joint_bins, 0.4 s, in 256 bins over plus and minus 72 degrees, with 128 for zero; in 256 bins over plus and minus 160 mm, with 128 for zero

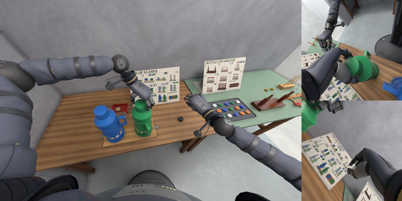R joints 13 60 -39 125 -22 -21 58, 526 -176 1036, 74 19 -65, 47 54 70, 1, tips 15 35 124, 16 59 125, 6 44 74, -10 40 66, -21 39 60. L joints 98 40 -100 104 119 -63 -51, 450 80 1070, 3 10 -99, 30 95 11, 69, tips 16 -5 124, 24 -89 125, 6 -89 125, -10 -40 66, -22 -39 60. Torso joints 774. Base. Camera 128 6 1483, 65 5 -75, 7 -100 0

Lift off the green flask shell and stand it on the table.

127 128 128 128 128 128 128 3 128 128 128 128 128 128 128 128 128 128 128 128 128 128 128 122 107 135 105 136 80 49 184 128 128 128 128 128 128 128 128 128 128 128 128 128 128 128 129 128 128 128
